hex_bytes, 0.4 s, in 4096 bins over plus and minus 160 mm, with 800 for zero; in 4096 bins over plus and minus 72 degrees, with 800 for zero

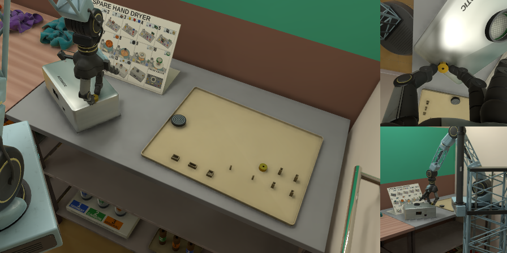R -249 842 938, 0 100 0, 24 0 97, 25, tips 0 -26 175, 30 124 158, 0 22 178, -30 125 157. Base. Camera 1823, 7 72 69, 100 -9 0

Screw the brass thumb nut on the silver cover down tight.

8038057F8804801AD0F488008727D68007D98118007377AC8007E081F800800800
